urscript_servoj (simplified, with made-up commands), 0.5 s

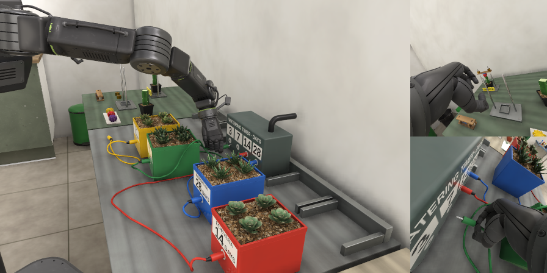R joints 82 57 -116 70 76 -74 158, 496 -502 852, 27 4 -96, -66 -72 -22, 0, tips 14 32 90, 16 44 92, 5 37 53, -9 36 47, -18 35 43. L joints 53 77 -66 123 9 -34 96, 553 261 1071, 53 -33 -78, -84 -12 -53, 14, tips 14 -20 91, 14 -58 91, 5 -37 63, -8 -34 56, -18 -32 50. Torso joints 777. Base. Camera -306 -1021 1300, 75 54 -38, 59 -81 1
right: servoj([1.4275, 0.9985, -2.0316, 1.2264, 1.3329, -1.2974, 2.7550])
right: rq_move(255)
right: set_thumb([0.014, 0.032, 0.090])
right: set_index([0.016, 0.044, 0.092])
right: set_middle([0.005, 0.037, 0.053])
right: set_ring([-0.009, 0.036, 0.047])
right: set_little([-0.018, 0.035, 0.043])
left: servoj([0.9298, 1.3507, -1.1568, 2.1526, 0.1606, -0.6008, 1.6716])
left: rq_move(210)
left: set_thumb([0.014, -0.020, 0.091])
left: set_index([0.014, -0.058, 0.091])
left: set_middle([0.005, -0.037, 0.063])
left: set_ring([-0.008, -0.034, 0.056])
left: set_little([-0.018, -0.032, 0.050])
set_torso([0.777])
set_base([0.000, 0.000, 0.0000])

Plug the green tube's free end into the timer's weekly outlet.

right: servoj([1.3917, 0.9725, -1.9694, 1.0702, 1.4832, -1.2959, 2.5666])
right: set_thumb([0.020, 0.058, 0.068])
right: set_index([0.022, 0.020, 0.069])
left: rq_move(209)
left: set_index([0.015, -0.059, 0.092])
left: set_middle([0.005, -0.037, 0.062])
left: set_ring([-0.009, -0.034, 0.056])
left: set_little([-0.018, -0.032, 0.049])
set_base([0.000, 0.000, 0.0006])
